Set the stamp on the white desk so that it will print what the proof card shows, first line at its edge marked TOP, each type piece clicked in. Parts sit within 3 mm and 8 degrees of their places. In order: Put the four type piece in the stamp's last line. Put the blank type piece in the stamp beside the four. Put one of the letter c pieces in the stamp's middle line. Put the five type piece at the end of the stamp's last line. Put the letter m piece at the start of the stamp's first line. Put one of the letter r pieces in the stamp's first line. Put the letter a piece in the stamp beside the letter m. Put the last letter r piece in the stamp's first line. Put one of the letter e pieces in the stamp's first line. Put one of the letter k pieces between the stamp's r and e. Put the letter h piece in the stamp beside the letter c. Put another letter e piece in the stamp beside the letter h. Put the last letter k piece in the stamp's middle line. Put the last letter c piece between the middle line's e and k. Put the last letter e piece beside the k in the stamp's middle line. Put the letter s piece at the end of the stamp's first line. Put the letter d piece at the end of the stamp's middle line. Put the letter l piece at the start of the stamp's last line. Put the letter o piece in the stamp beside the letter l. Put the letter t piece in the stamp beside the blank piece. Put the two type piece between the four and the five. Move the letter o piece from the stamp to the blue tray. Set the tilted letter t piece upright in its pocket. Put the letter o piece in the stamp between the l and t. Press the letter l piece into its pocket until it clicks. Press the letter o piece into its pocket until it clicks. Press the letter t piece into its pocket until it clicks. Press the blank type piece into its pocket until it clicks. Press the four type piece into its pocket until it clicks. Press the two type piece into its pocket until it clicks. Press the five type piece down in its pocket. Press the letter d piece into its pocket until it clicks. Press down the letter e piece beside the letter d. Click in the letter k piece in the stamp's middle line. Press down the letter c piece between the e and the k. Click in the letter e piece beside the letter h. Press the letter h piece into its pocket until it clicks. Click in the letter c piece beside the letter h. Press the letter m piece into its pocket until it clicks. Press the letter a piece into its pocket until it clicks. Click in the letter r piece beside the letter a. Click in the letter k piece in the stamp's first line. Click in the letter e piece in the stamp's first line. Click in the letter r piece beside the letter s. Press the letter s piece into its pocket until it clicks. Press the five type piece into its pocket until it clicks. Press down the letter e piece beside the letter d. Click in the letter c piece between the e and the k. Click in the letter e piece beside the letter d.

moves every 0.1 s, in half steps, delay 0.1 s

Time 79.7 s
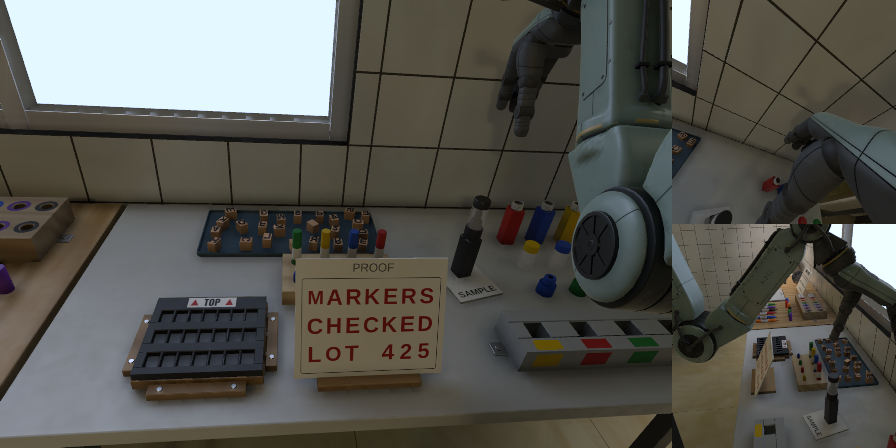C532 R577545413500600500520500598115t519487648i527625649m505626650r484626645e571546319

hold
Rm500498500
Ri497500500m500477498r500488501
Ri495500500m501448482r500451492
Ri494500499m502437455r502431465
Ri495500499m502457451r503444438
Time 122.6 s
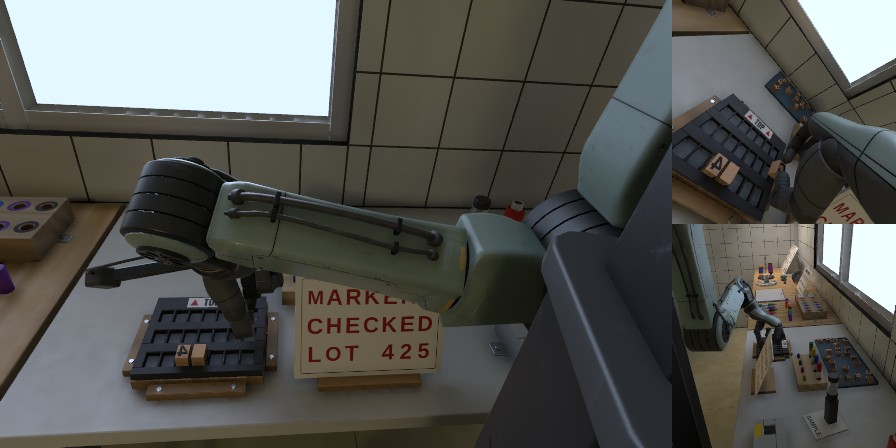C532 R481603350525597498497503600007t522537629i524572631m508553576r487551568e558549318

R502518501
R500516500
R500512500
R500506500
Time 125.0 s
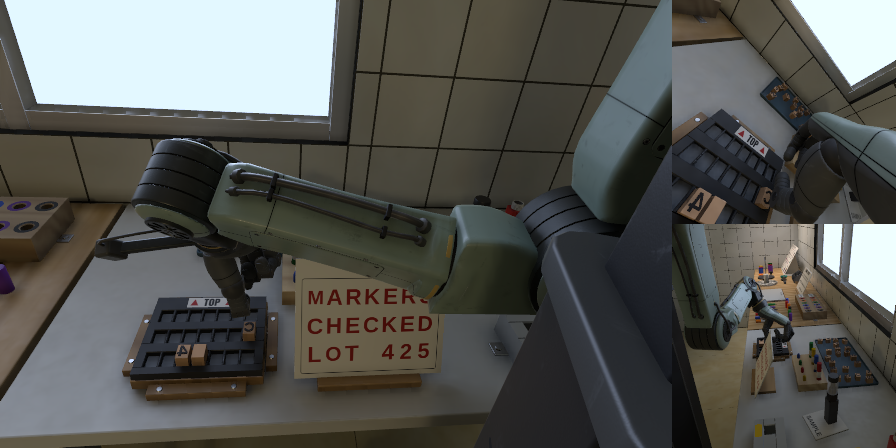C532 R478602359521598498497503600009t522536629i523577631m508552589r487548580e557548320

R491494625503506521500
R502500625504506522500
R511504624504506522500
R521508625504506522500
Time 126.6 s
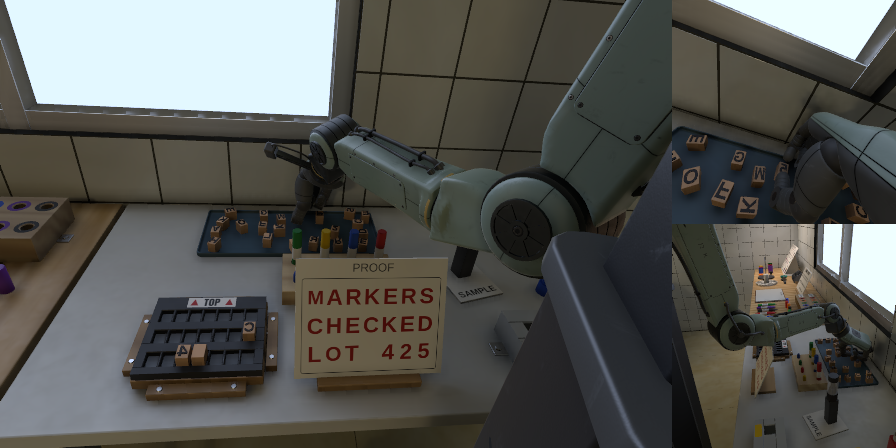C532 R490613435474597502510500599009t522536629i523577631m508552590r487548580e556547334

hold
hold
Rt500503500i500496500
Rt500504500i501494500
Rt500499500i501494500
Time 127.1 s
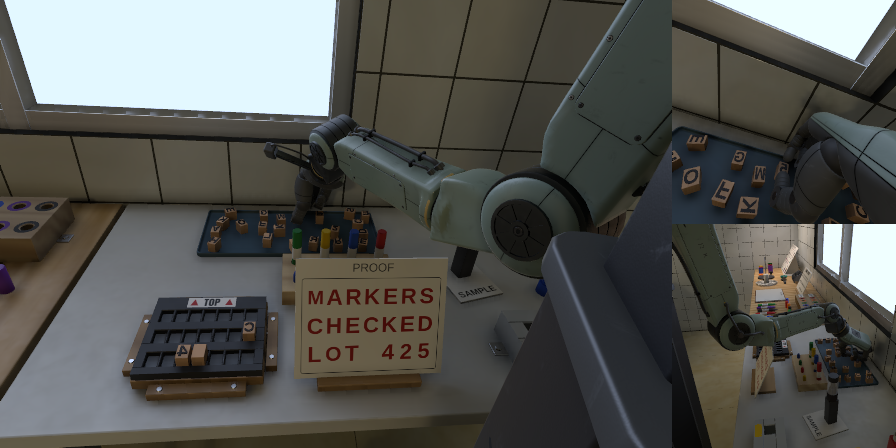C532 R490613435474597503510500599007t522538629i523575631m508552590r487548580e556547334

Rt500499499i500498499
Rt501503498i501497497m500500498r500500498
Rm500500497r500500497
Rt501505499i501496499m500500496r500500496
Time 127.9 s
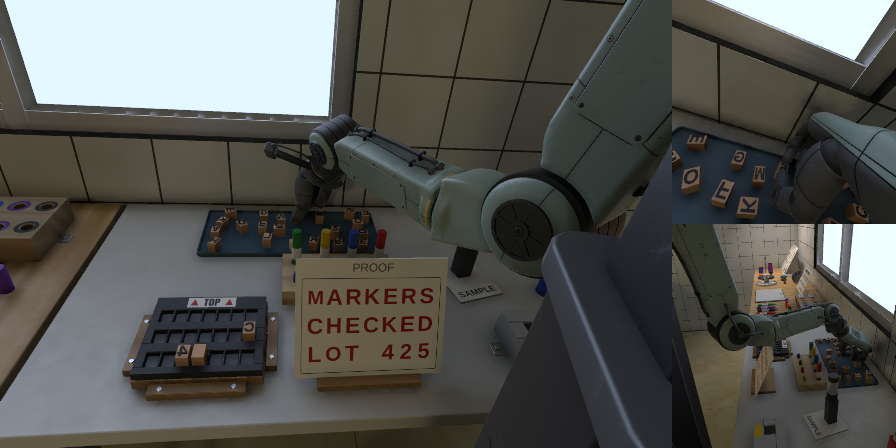C532 R490613435474597503510500599006t522538629i524573631m508552583r487548574e556547334

R500498500t500507497m500500497r500501497
R500490500t501508497i502492496m500501497r500501497
R497474492
R492452479m500501497r500501498
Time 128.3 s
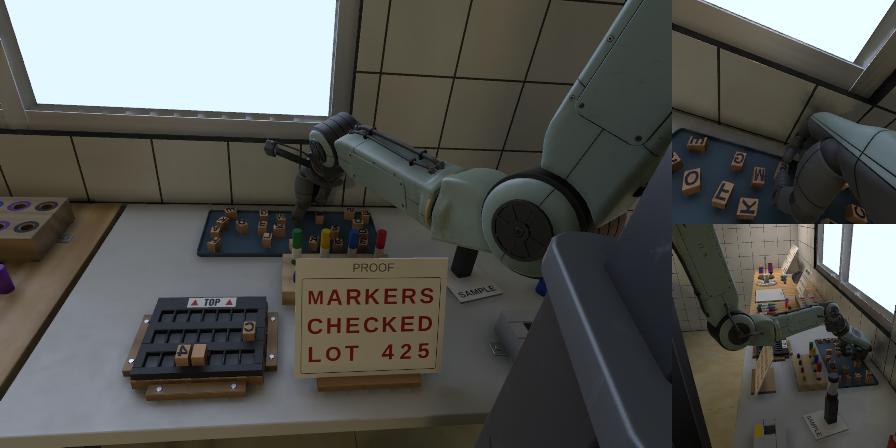C532 R490612435474597503510500599006t522538629i524573631m508553579r487550570e556547333

R481446452
R465456416499498502500m500501498r500501498
R456472389497496503500
R452480383499494504500
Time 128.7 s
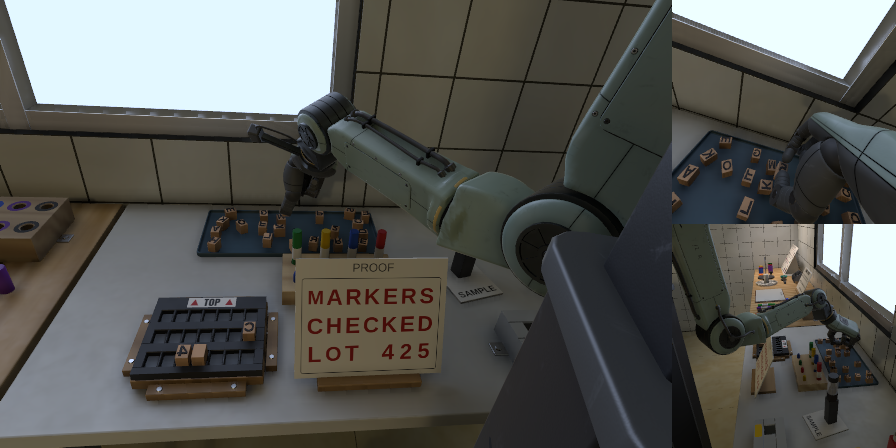C532 R485602421474596502510500600007t523538629i525573631m508554576r487551568e559548327

R453486381
R451488380497496503500
R450490381497494503500
R450494381497494503500
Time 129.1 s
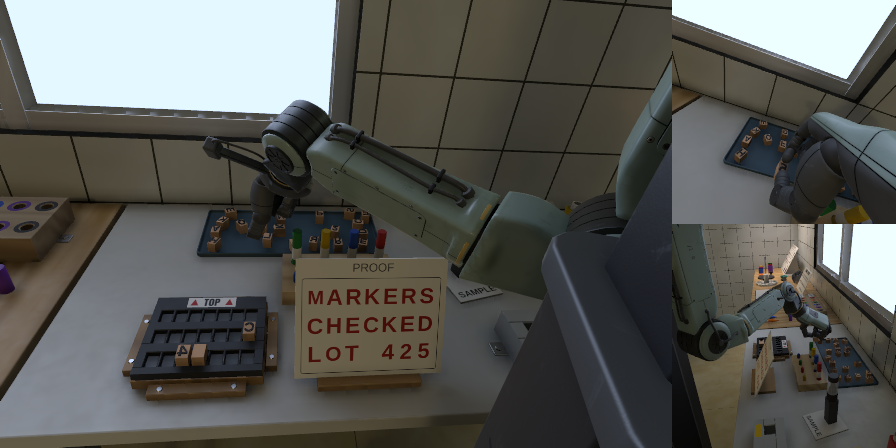C532 R475598398472596502507500600007t523538629i525573631m508554576r487551567e566549319

R451496380496496502500
R451500380496496502500
R451502380496494505500
R451506380
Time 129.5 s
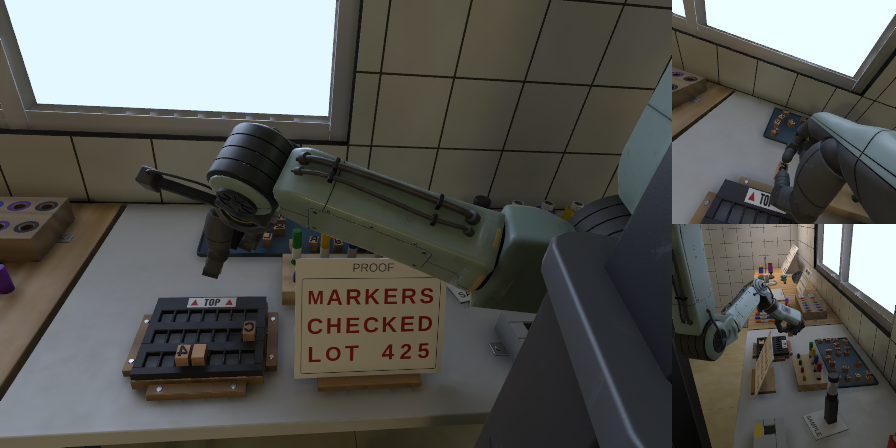C532 R465597371470595500504501600007t523538629i525573631m508554576r487551567e568549318

R453508387496494502500
R457512398
R465518416496496502500
R474520439
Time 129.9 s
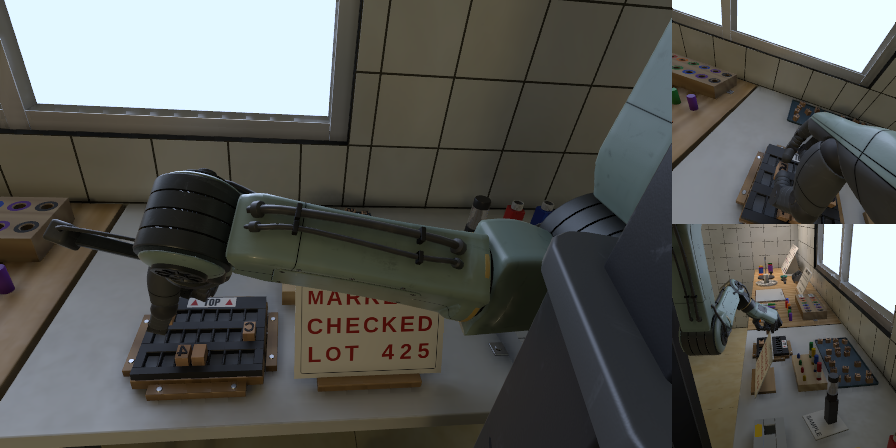C532 R454599345468595498501502600007t523538629i525573631m508554576r487551567e563549318

R485518466
R495512485
R498506496
hold
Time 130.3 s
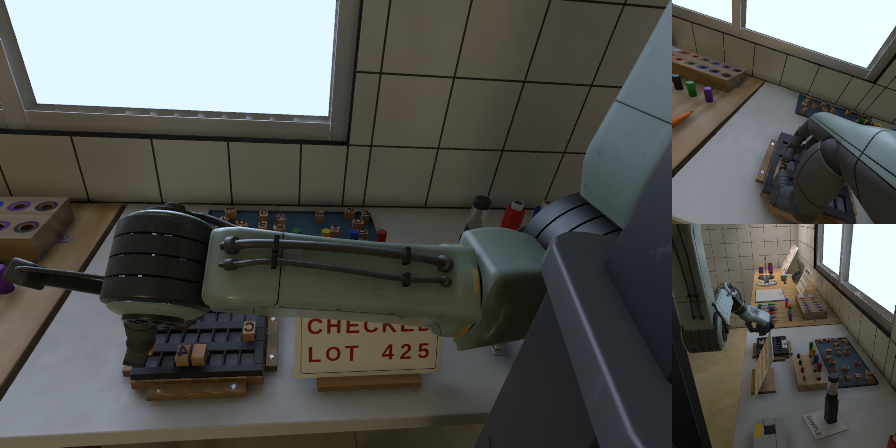C532 R451603338468595497500503600007t523538629i525573631m508554576r487551567e559549317

hold
hold
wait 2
R501504498501498496500
R501510498501498490500
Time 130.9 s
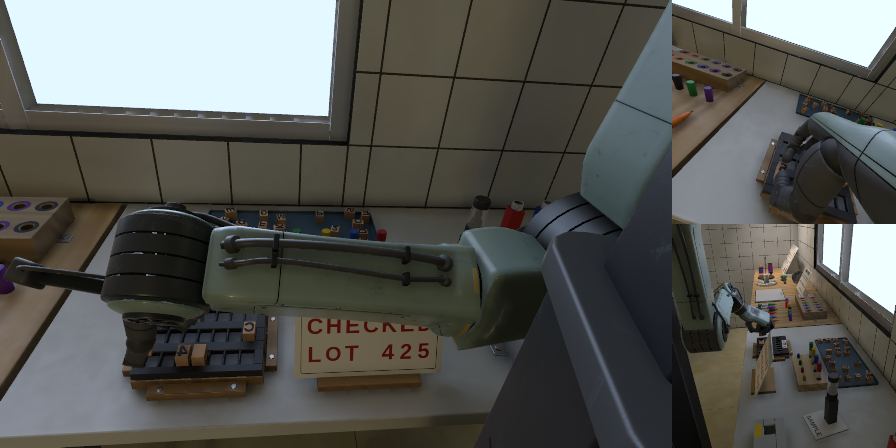C532 R451603338468595497500503600007t523538629i525573631m508554576r487551567e559549317

R501516498
R502520501500500497500
R502518501
R500514500
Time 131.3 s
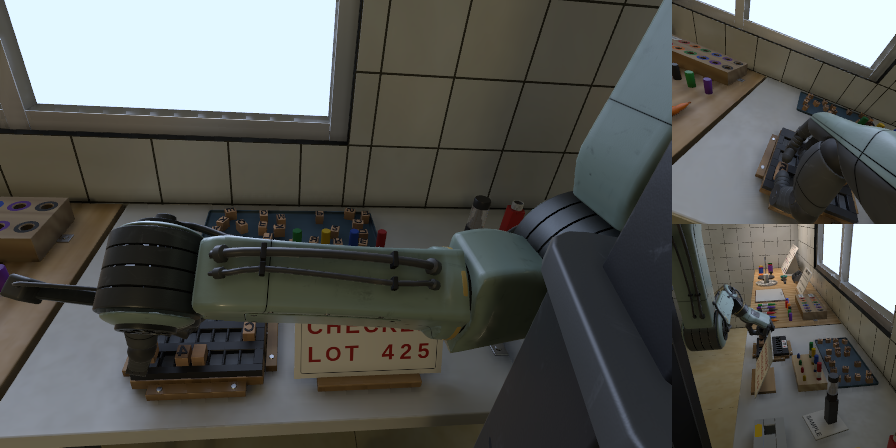C532 R451607338473596497499503600007t523538629i525573631m508554576r487551567e557549317

R500510500
R500508500
hold
hold
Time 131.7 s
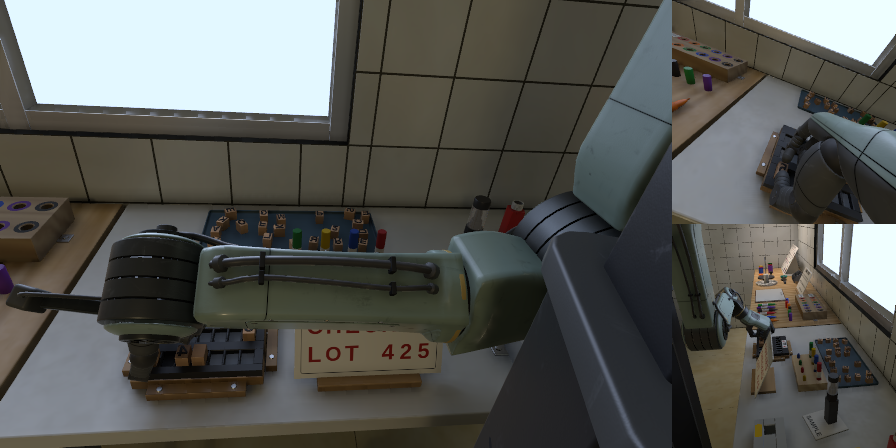C532 R451609338473596497499503600007t523538629i525573631m508554576r487551567e557549317

hold
Rt500504498i500496498
Rt500500499i500499500
Rt500499500i500501500
Rt500499500
Rt500498500i500502500
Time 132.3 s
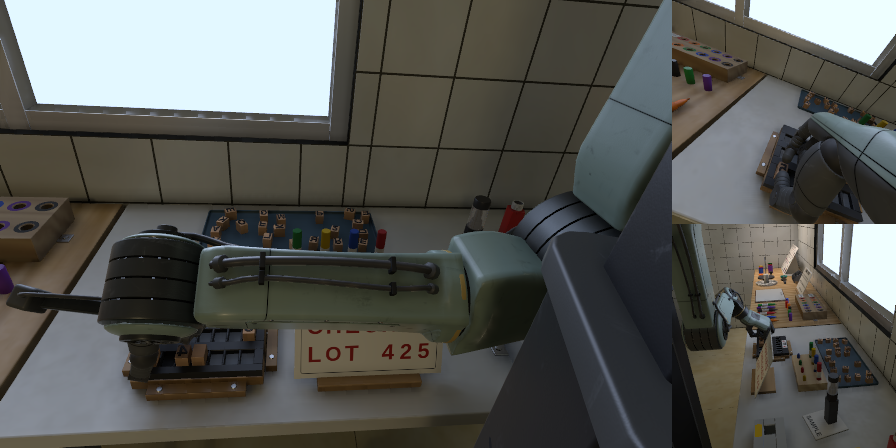C532 R451609338472596497499503600007t523537629i524573631m508554576r487551567e557549317

Ri500503500m500499505r500499504
Rt500499500i499503500m500498509r500499506
Rm500498509r500499508
R500498500i499500499m500500507r500499507
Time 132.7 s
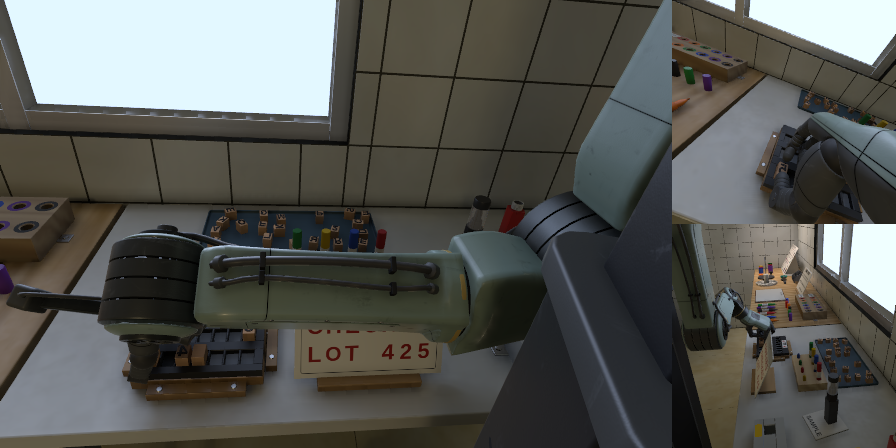C532 R452609338472596497499503600010t523536629i524576631m508553579r487550570e557549317

R500494500m500500505r500499506
R500488500
R501482498t500501500
R501484498
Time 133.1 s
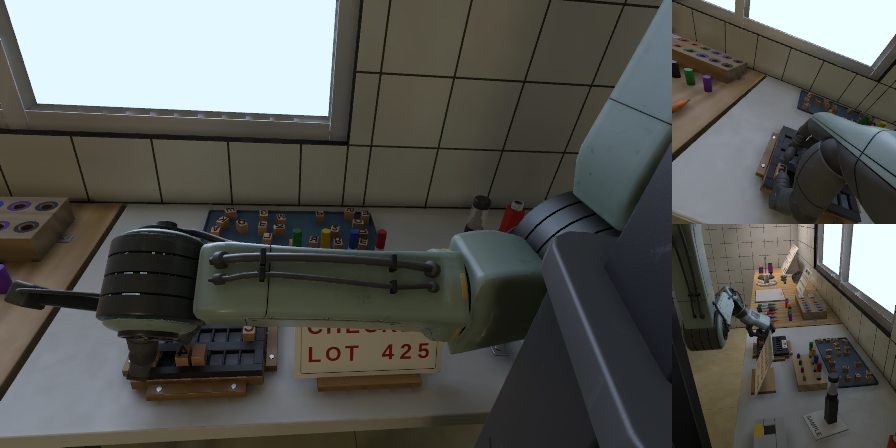C532 R451607338472596497499503600010t523535629i523576630m508552589r487549579e557549317

R500492500
hold
hold
R502496504501502498500i500499500
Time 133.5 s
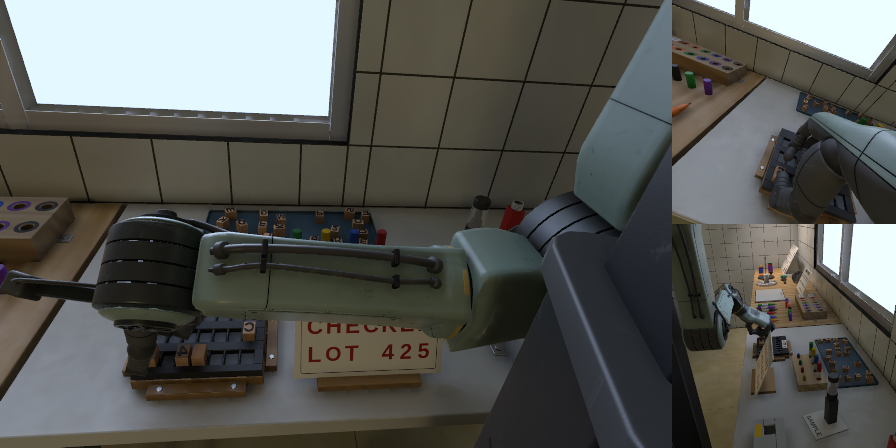C532 R452605338472596497499503600009t523536629i523576630m508552589r487549579e557549317

R502488513501506498500t500502499i500498499
R504482538498516499500t501510496i502491496m500500498r500500498
R508480566500528497500t499502500i500499500m500501501r500500501
R513484591501538496500t500504499i501495499m500500499r500500499
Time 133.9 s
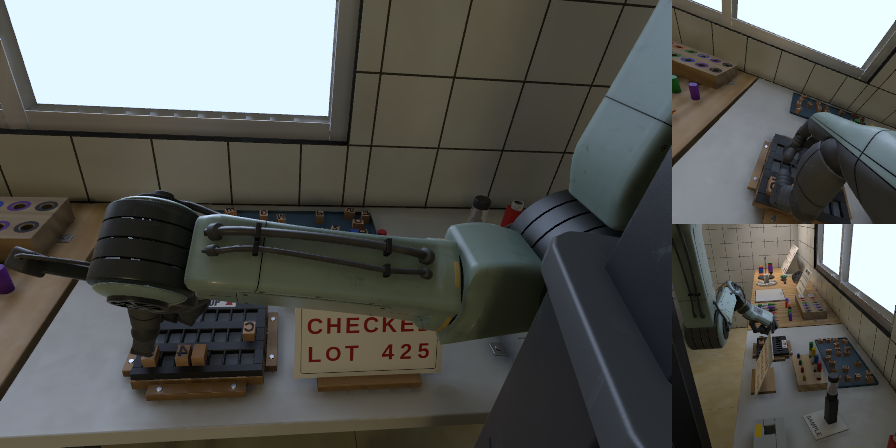C532 R452603344473596499508503600000t523542627i525571628m508552588r487549579e556548317

R518490609501544496500t499495502i499503502m500500502r500500501
R523494616500548494500t500497501
R529496616500550494500
R533500617500550494500
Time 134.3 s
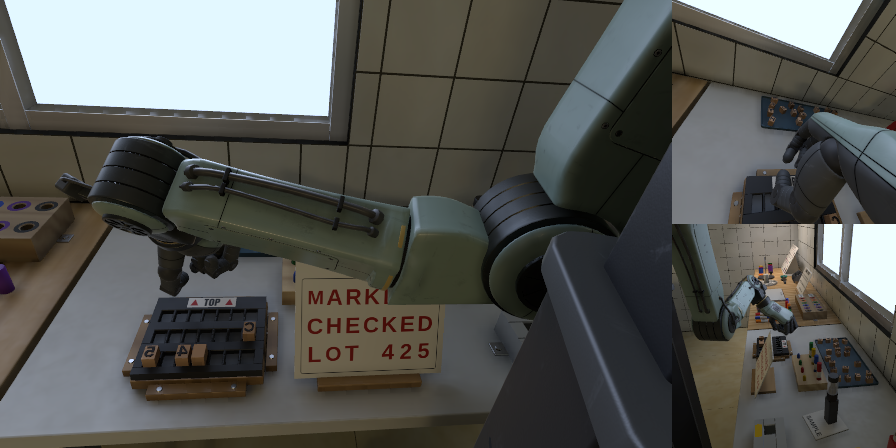C532 R457601368478597507541503591005t522539628i524573630m508552590r487549579e547547320

R536502617500550494500
R540506615500550494500
R543508615500550494500
R544510613500550494500
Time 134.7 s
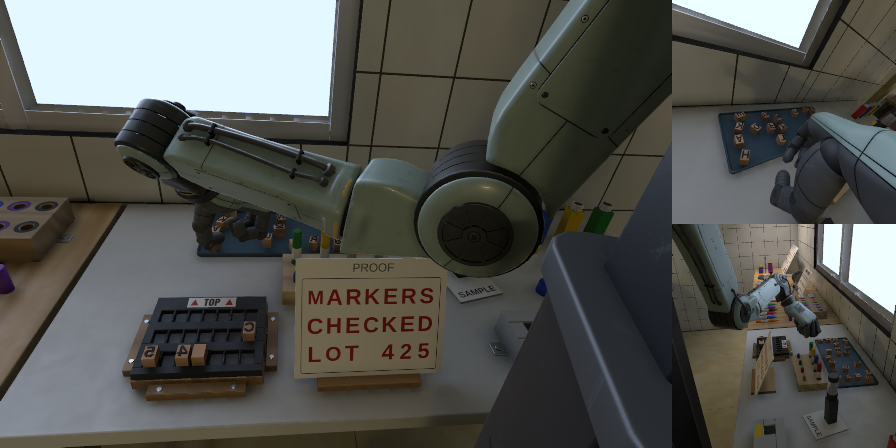C532 R466602394485598512572502569005t522539628i524574630m508552590r487549580e536544329

R547512610498548493500
R546516602497544495500
R543518594497542497500
R538522578500536497500
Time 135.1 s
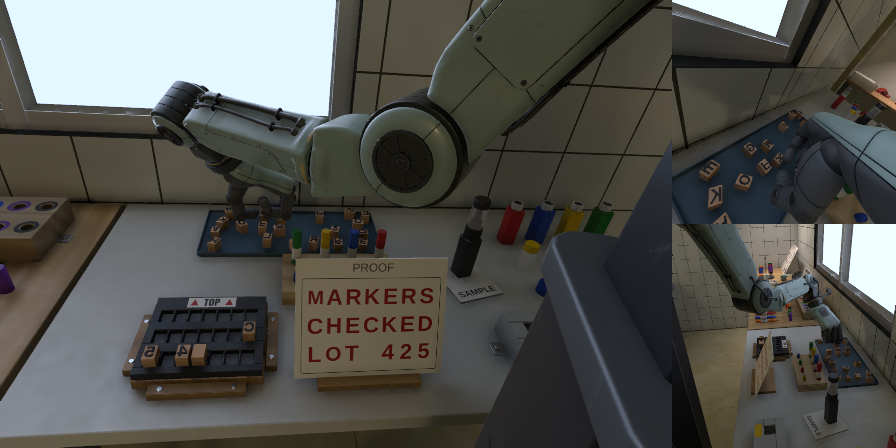C532 R476605417493599513592501540005t522539628i524574630m508552590r487549580e525536344

R532526563500530497500
R524528540498520499500
R511528518
R503524503
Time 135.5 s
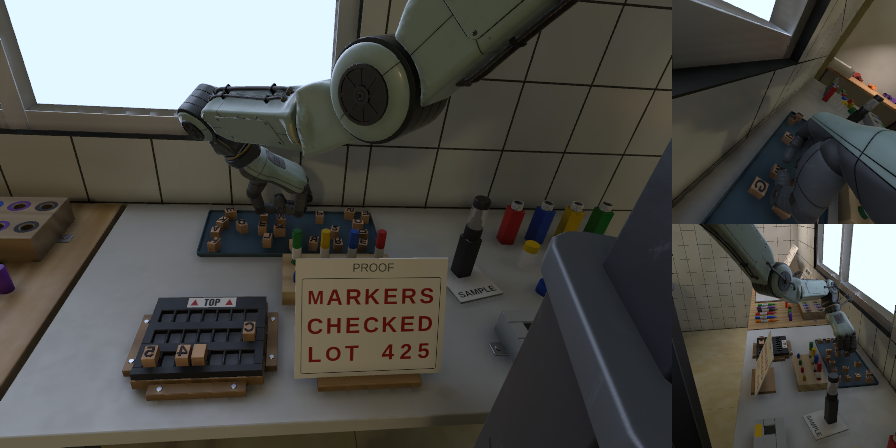C532 R482611429497599513598500522005t522539628i524574630m508552590r487549580e518526358

R500512497
R498504499
hold
hold
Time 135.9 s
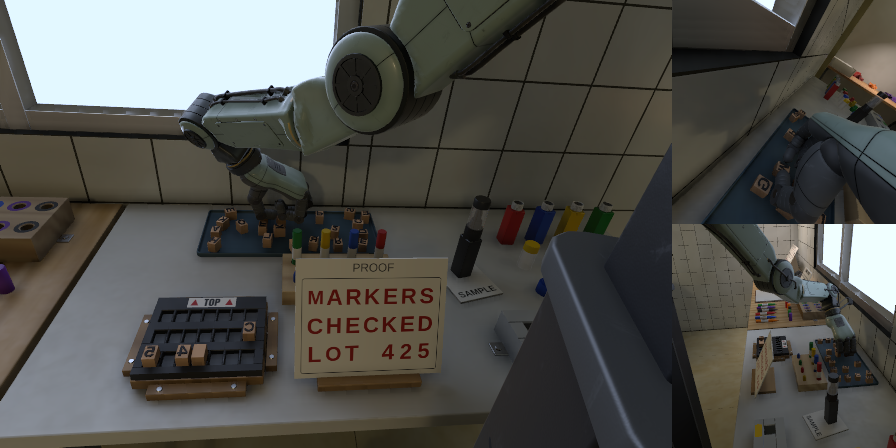C532 R482614429497599513598500522005t522539628i524574630m508552590r487549580e516525360

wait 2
Rt500503500i500499500
Rt500506500i501496500
hold
Rt500499500i501496500
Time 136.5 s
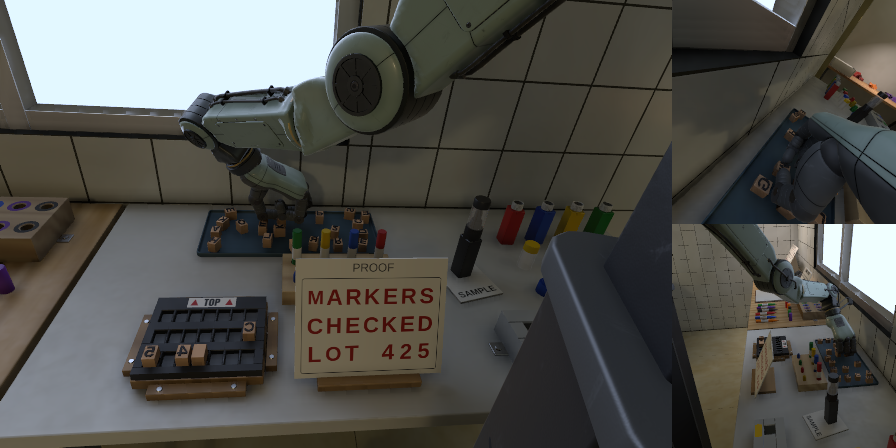C532 R482614429497599513598500522001t522542629i524572631m508552590r487549580e516525360

Rt500500499i500498499m500500499
Rt500503498i500497498m500500497r500500497
Ri500498498m500499496r500500496
Rt500505498i500497498m500500496
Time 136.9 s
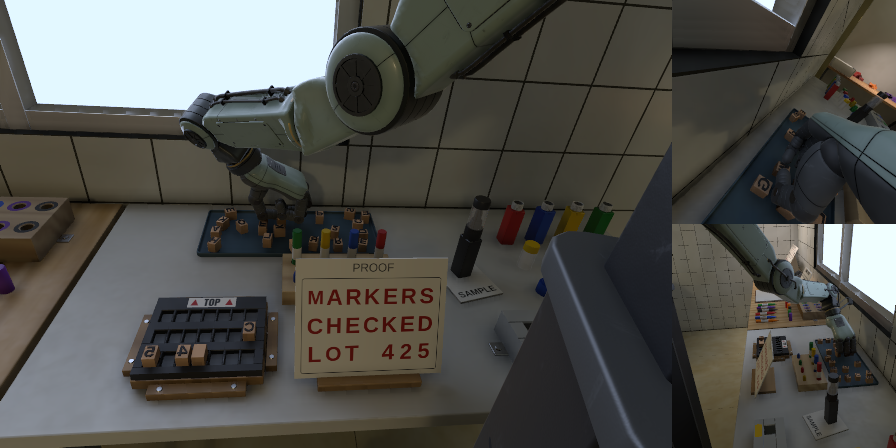C532 R482614429497599513598500522002t522541628i524571630m508552588r487549578e516525360

Rt501505498i501496498m500500496r500500497
Ri501495498m500500496r500500497
Rt501506498m500500496r500500497
R500498500i501494498m500500496r500501497
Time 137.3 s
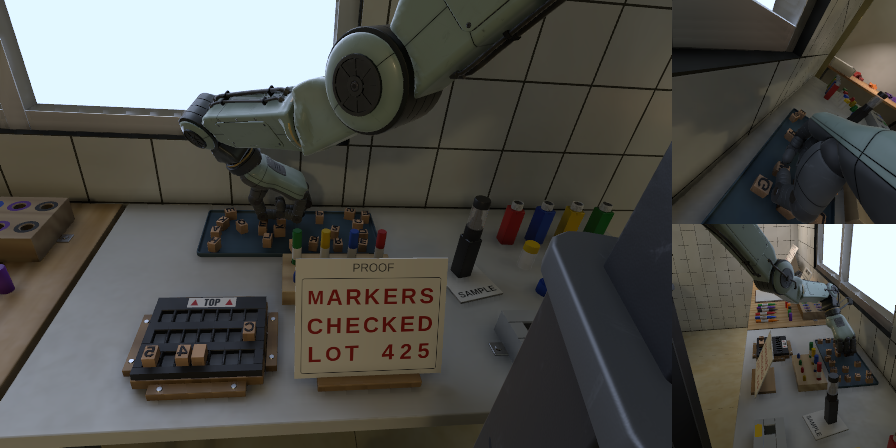C532 R482614429497599513598500522001t522541628i524571630m508552583r487549574e516525360

R500494500t501507497i501493497m500500497r500501497
R500486500m500501497r500501497
R501468498500498500500
R503454497500492500500t501508497m500501498r500501498
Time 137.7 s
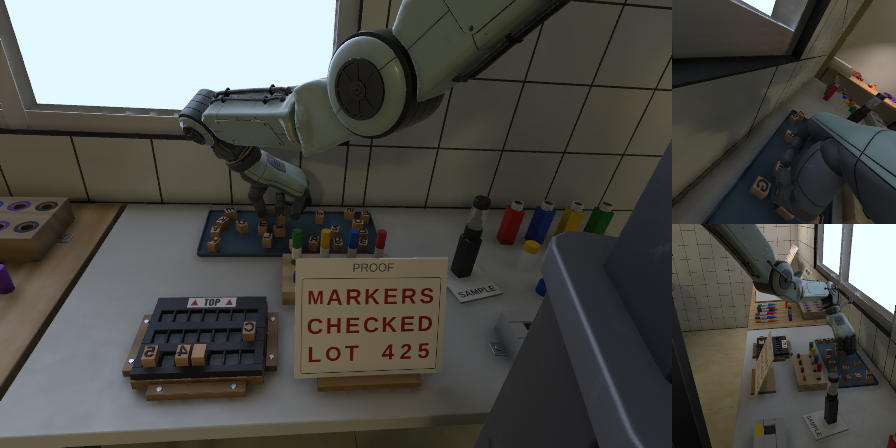C532 R482611429497599513598500522001t522542629i524571631m508553578r487550570e517525359

R507462492502478501500
R508476488502464501500
R507484483500456500500m500501499r499501499
R504484477502450501500
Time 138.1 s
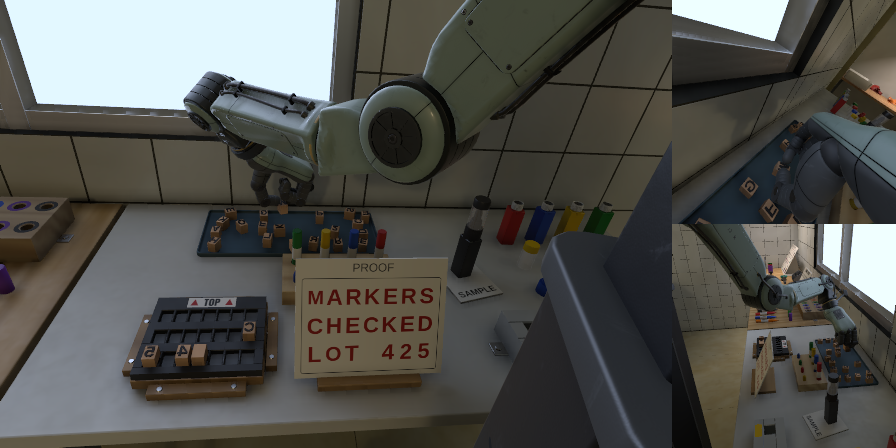C532 R483604427494599513591501541001t523542629i524571631m508553577r487551568e525534352

R504486471502442501500
R504486466502436501500
R500488460502432501500
R494490455500432503500
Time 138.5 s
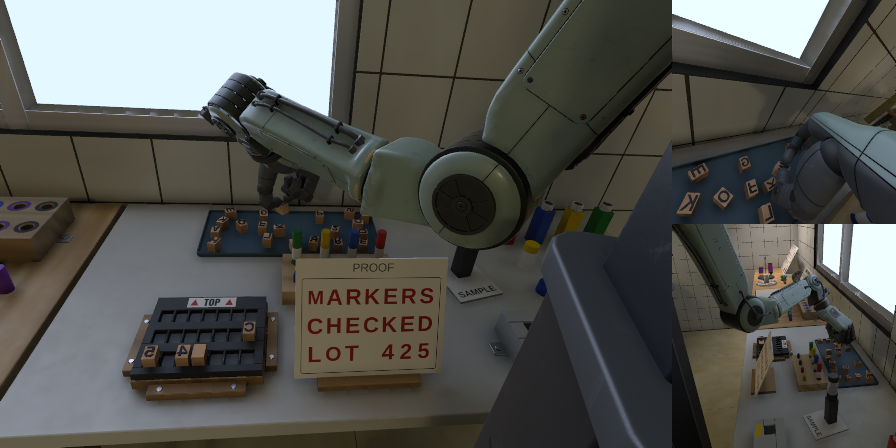C532 R483600420488599509564501577002t523542629i524571631m508554576r486552567e540543339

R491492452500432503500
R488494450500432503500
R488496447499434504500
R487496446499436504500
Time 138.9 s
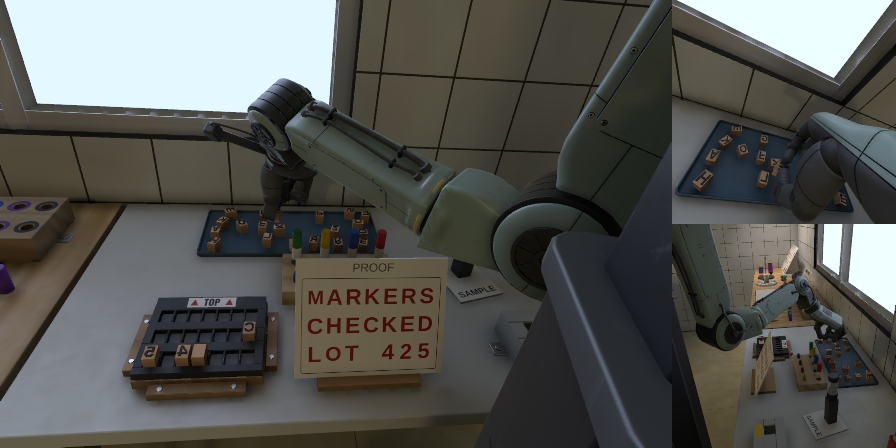C532 R481598409484599501517502599002t523542629i524571631m508554576r486552567e556548327

R487496446499438502500
R487498446499438502500
R487500446497440503500
R488500444496442502500
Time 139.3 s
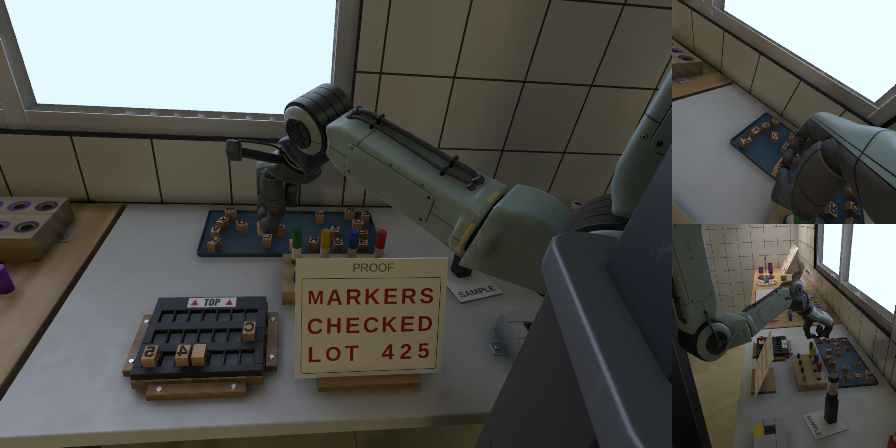C532 R478598397485599493469502595002t523542629i524571631m508554576r486552567e566549319

R489500443496444502500
R492502442496444502500
R492502442496442502500
R493504441496440502500
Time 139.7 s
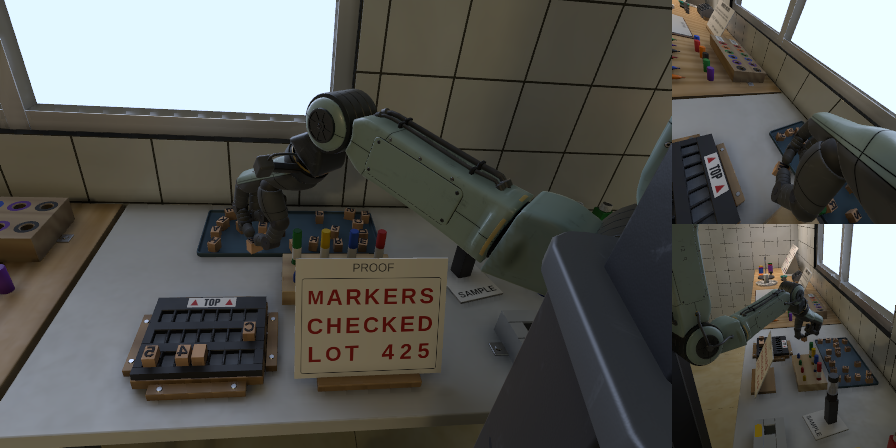C532 R476597384489598486432503573002t523542629i524571631m508554576r486552567e570549316

R498506439496440502500
R500506439494438500500
R503508439496436499500
R506512444496440499500
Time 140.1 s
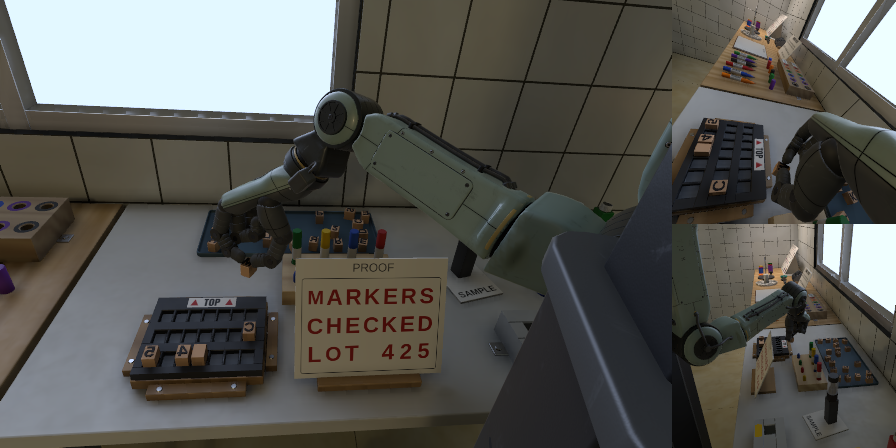C532 R476598372496598482409504540002t523542629i524571631m508554576r486552567e570549315

R510514450496446499500
R509516463496458499500
R507518474496472499500
R503514487496486499500
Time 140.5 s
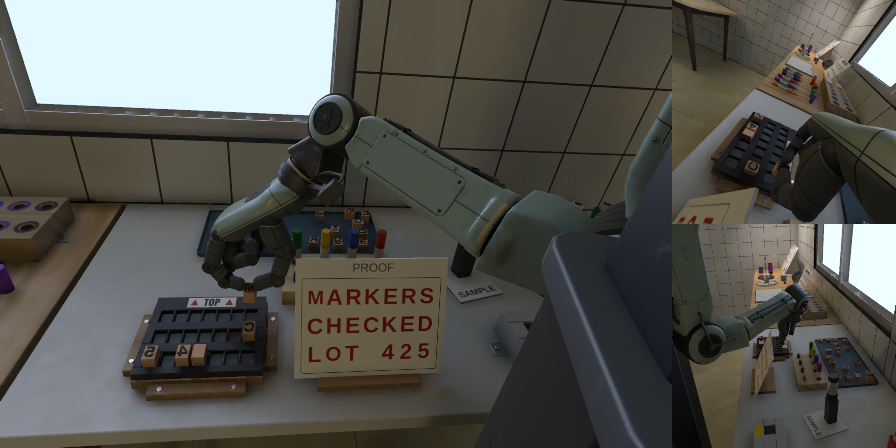C532 R479601361505598481400504499002t523542629i524571631m508554576r486552567e568549317

R501510496
hold
hold
hold
hold
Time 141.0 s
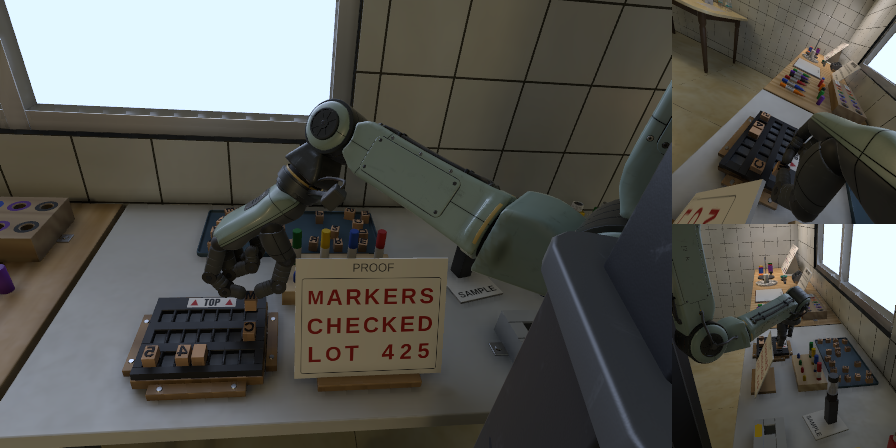C532 R479603360506598480400505495002t523542629i524571631m508554576r486552567e568549318

hold
R498504499504498501500
R498510499507498501500
R500516500506498500500
R500520500
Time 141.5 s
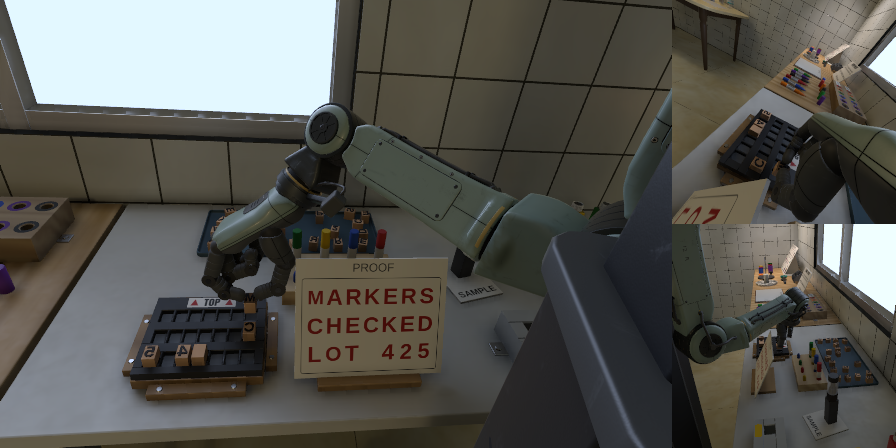C532 R479605360506598483400505494002t523542629i524571631m508554576r486552567e568549317

R499518502
R500514500
R500510500
R500508500
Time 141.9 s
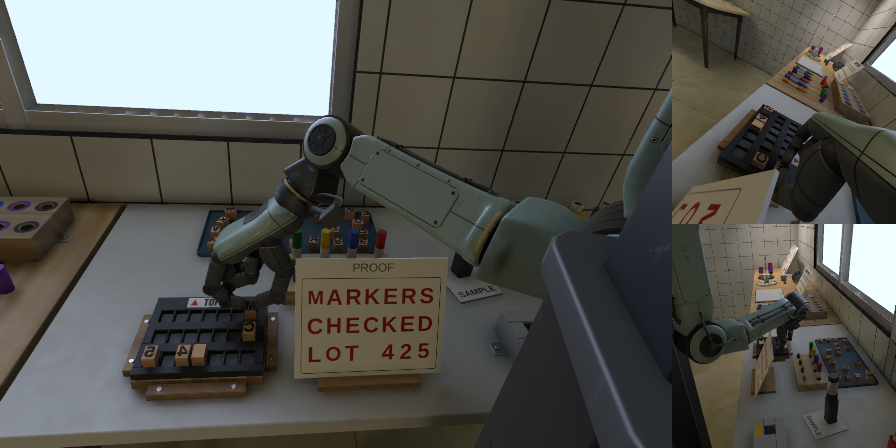C532 R479608360506598483400505494002t523542629i524571631m508554576r486552567e568549317

hold
hold
hold
Rt500504498i501496498
Rt500501500i500499500
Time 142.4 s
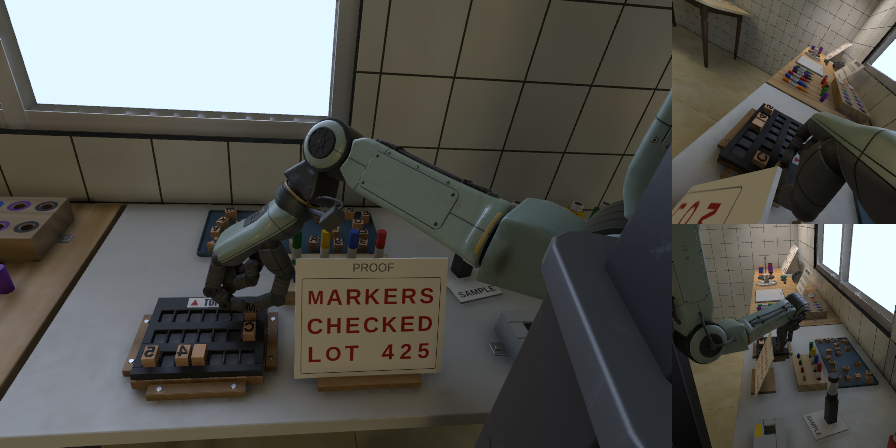C532 R479609360506598483400505494002t523542629i524571631m508554576r486552567e568549317

Rt500499500i500501500
hold
Rt500498500i500502500
Rt500498500i500502500
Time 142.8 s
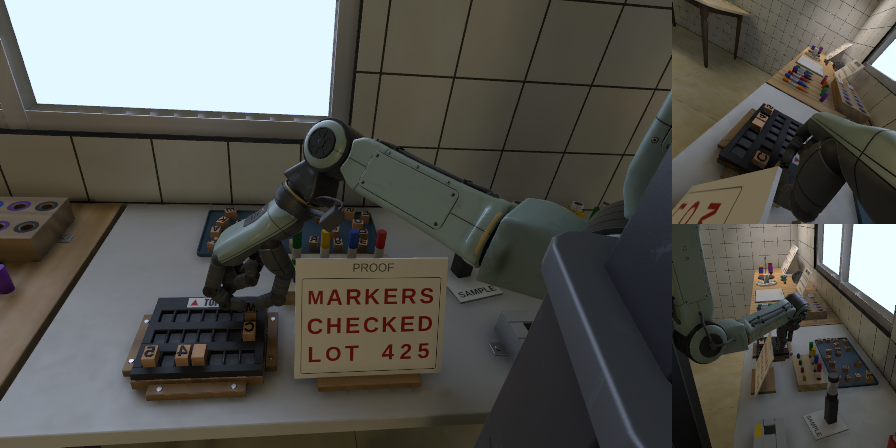C532 R479609360506598483400505494003t522541629i524572631m508554576r486552567e568549317

Rt500498500m500499503r500499502
Rm500499507r500499506
R500496500m500500507r500499506
R500488500m500500507r501499507
R492480515m500499506r501499505
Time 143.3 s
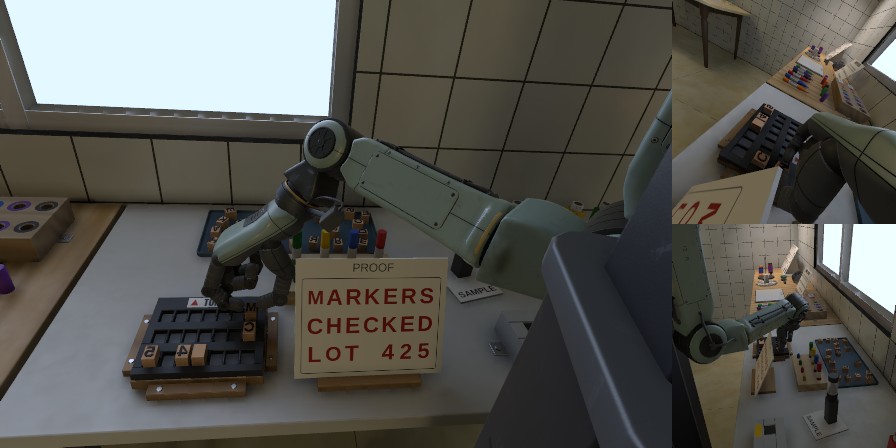C532 R479609360506598483400505494006t522539629i524574631m508553582r486550573e568549317

R480472541502502501500m499499505r500498505
R465472573504504501500r500499503
R454480601504506501500
R453486616504508501500m500500501
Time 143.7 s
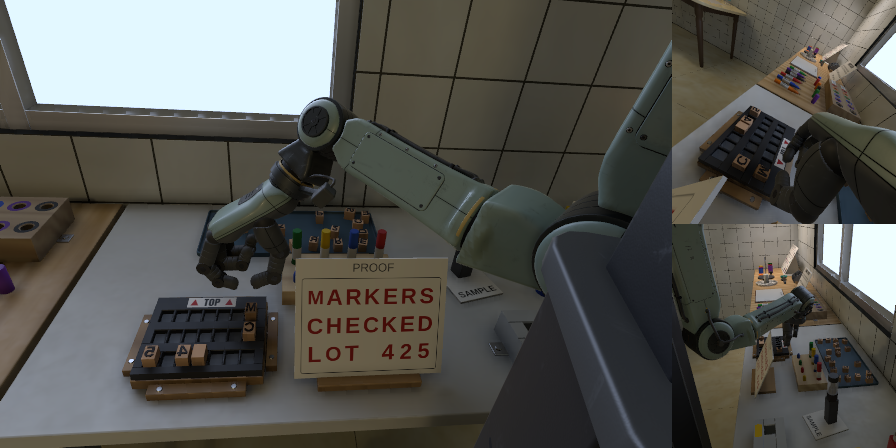C532 R476604366505599484400504495006t522538629i524574631m508552589r486549579e562549323

R461490623504508501500
R474492626507508501500
R490494630509508502500
R516500621509510502500
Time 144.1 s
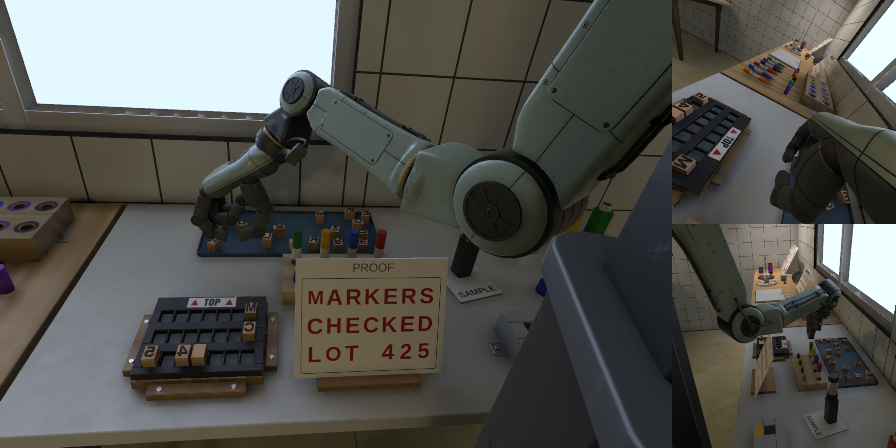C532 R466602392504599487400504500006t522538629i524574631m508552590r487549580e549545341

R552506607511512502500
R587510574511514502500
R612516524511514502500
R617524483510512501500
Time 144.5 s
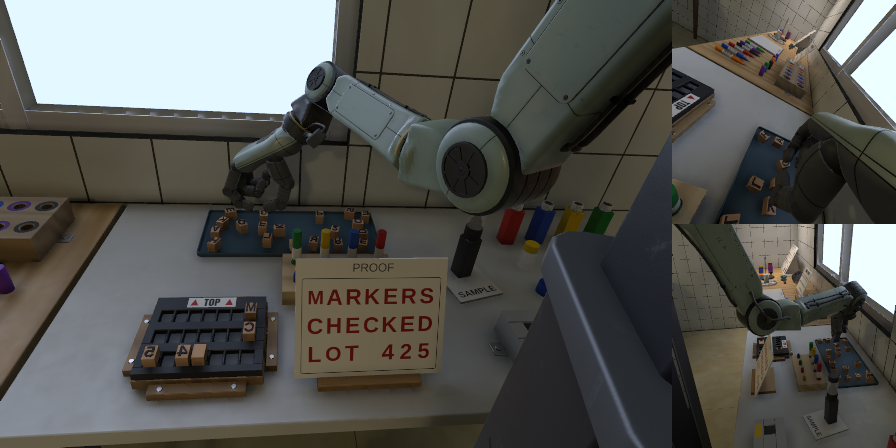C532 R476602419501600493401502510006t522539629i524574631m508552590r487549580e549542350

R605528459508508499500
R575534460507506498500
R541542475504504498500
R516536488
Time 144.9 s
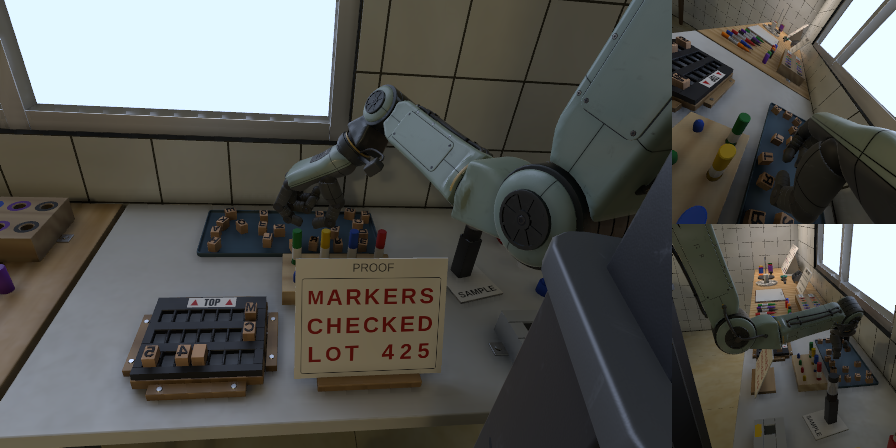C532 R496607415499600499401500517006t522538629i524574631m508552590r487549580e561548334

R505522494
R503510497
hold
hold
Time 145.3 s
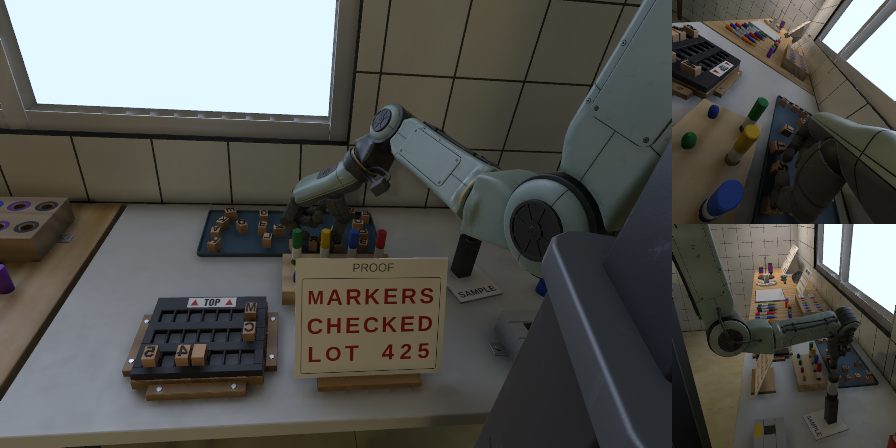C532 R500613412500600500402500518006t522538629i524574631m508552590r487549580e562548332

hold
hold
hold
R497500500t500504500i500496500
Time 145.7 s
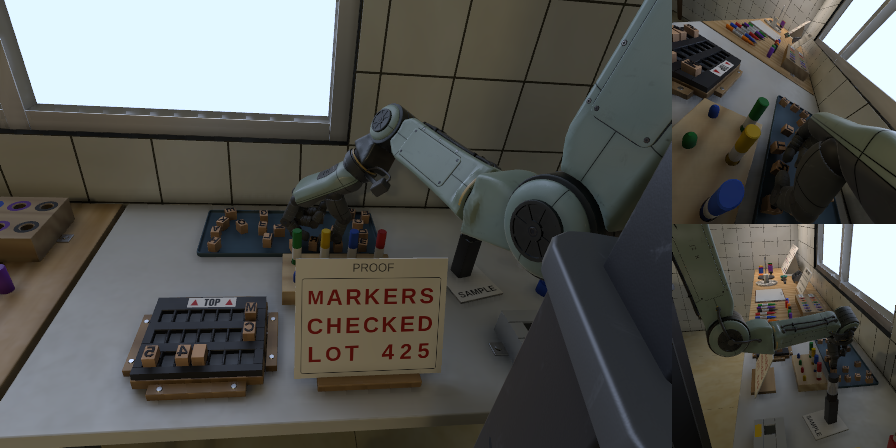C532 R500613412500600500402500518006t522538629i524574631m508552590r487549580e562548332

R497498500500498500500t500505500i500495500
Ri500495500
Rt500500499i500498499
Rt500503497i501496497m500500498r500500498
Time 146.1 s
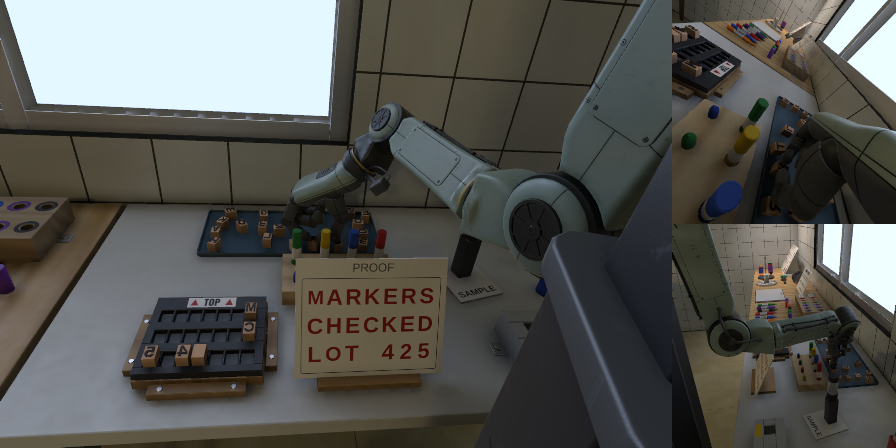C532 R499613412500600500401500517001t522541630i524571632m508552590r487549580e562548333

R500502500m500500496r500500497
Rt501505498i501495498r500500496
Rt501506498m500500496r500500496
R500500500i501494498m500500496r500500497
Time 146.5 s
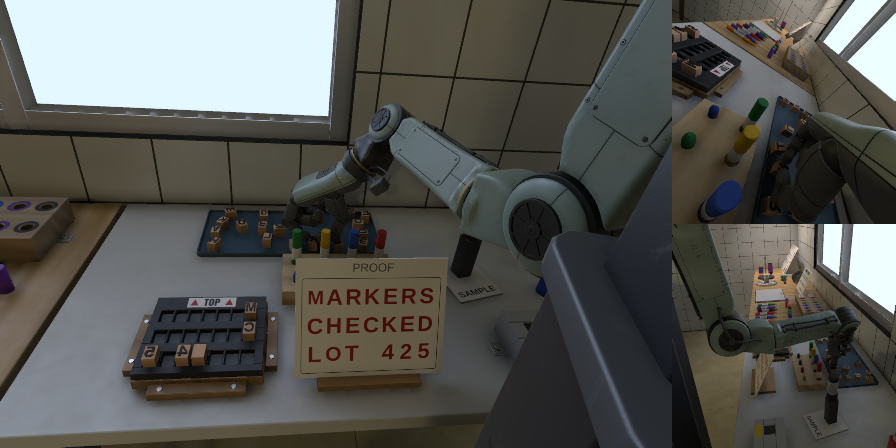C532 R499613412500600500401500517002t522541629i524570631m508552587r487549577e562548333

Rt501507497i501494497m500500496r500500497
Ri501493497m500500496r500501497
hold
R500500500t501508496i501492496m500500497r500501497
